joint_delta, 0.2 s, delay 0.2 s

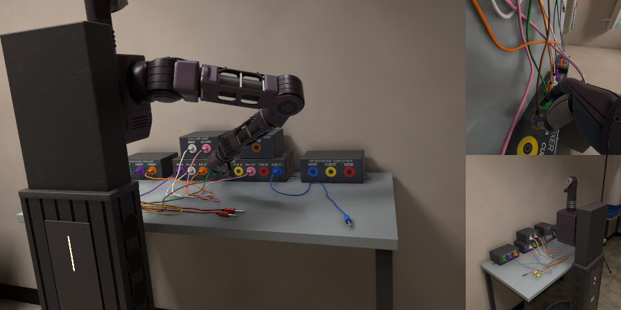R joints 70 66 -117 125 -31 -24 33, 424 -140 46, 78 0 -62, 0 100 0, 12, tips 12 22 104, 13 57 106, 5 36 62, -9 34 55, -18 33 50. Torso joints 646. Base. Camera -800 -664 363, 91 36 -19, 35 -93 -8

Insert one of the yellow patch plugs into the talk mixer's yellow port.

R643533405602607504411503t500497500i500502500m500500500r500500500l500500500
